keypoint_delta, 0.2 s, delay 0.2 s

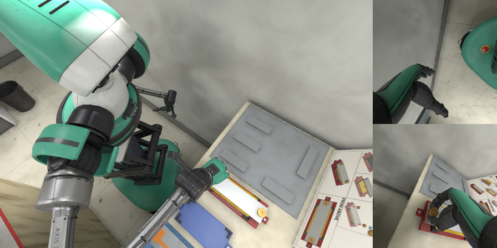R 63 663 178, 0 100 1, 77 0 64, 18, tips 11 30 124, 24 61 125, 7 65 124, -10 41 57, -22 41 52. L -203 969 679, -80 60 9, -57 -69 -44, 96, tips 15 12 123, 21 -106 124, 4 -106 125, -13 -107 122, -28 -104 102. Base. Camera 1574, -3 86 51, 100 4 0

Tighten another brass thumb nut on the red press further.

R501500500511501511491501488t512527490i498490496m499487495r500502499l500501499 L500500500 B500500500
